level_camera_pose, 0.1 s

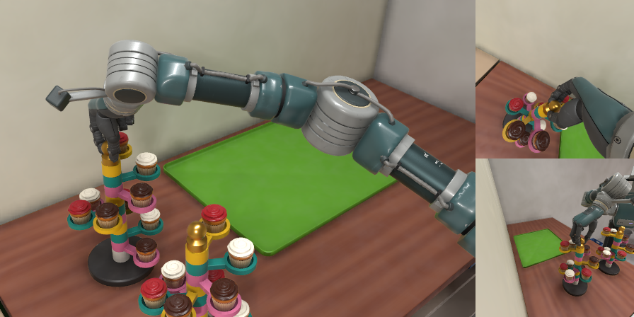R -204 505 770, -1 100 5, -50 -5 86, 15, tips 14 32 124, 24 61 125, 6 63 126, -10 43 56, -22 41 51. Base. Camera 778, 2 56 83, 100 -4 0
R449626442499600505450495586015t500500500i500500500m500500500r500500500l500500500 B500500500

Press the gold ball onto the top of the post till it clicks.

R449626442498600505450495586016t500499500i500501500m500501500
